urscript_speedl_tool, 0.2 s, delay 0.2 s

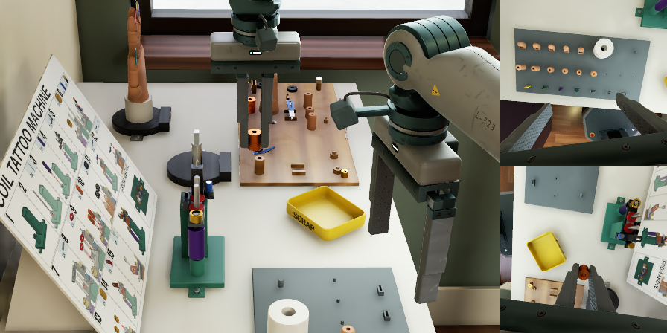R 14 609 1134, 1 100 0, -100 1 -3, 20. L 188 590 804, 0 100 0, -26 0 97, 128. Base. Camera 767, 1 50 86, 100 -1 0

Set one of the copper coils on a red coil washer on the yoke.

speedl(in_tool([0.173, 0.108, -0.031, 0.00, 0.00, 0.00]), a=5) # right
rq_move(255) # right
speedl(in_tool([0.000, -0.002, 0.000, 0.00, 0.00, 0.00]), a=5) # left
rq_move(0) # left
set_base([0.000, 0.000, 0.00])
